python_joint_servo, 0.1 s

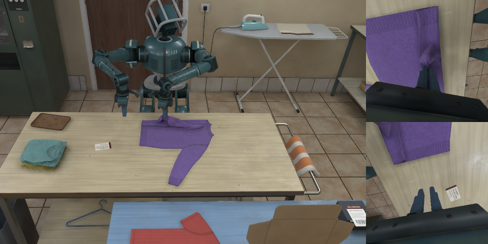R joints 110 30 -108 66 109 -90 -57, 573 -213 1007, 0 0 -100, 100 1 0, 15. L joints 107 10 -108 78 109 -79 -48, 499 10 941, 0 1 -100, -93 36 0, 4. Torso joints 342. Base. Camera 2067 26 2050, -80 5 -59, 3 100 3
right.servo_j([1.922, 0.516, -1.882, 1.156, 1.903, -1.576, -0.990])
right.gripper.move(0.015)
left.servo_j([1.860, 0.173, -1.891, 1.354, 1.906, -1.386, -0.838])
left.gripper.move(0.004)
torso.move(0.342)
base.move(0.000, 0.000, 0.000)

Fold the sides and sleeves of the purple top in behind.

right.servo_j([1.921, 0.517, -1.883, 1.155, 1.902, -1.575, -0.991])
left.servo_j([1.836, 0.118, -1.893, 1.222, 1.916, -1.404, -0.788])
left.gripper.move(0.002)
